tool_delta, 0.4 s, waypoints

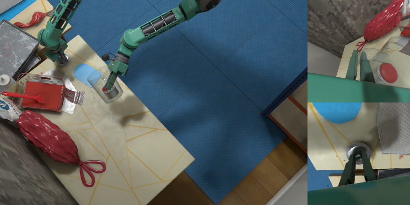R -501 1763 791, 1 100 0, -58 1 -81, 19. L -227 1532 539, -45 33 -83, -40 75 52, 9. Base. Camera 1779, -1 95 30, 100 1 0

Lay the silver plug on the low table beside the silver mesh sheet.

R501501505500500500517 L501499500500500500491
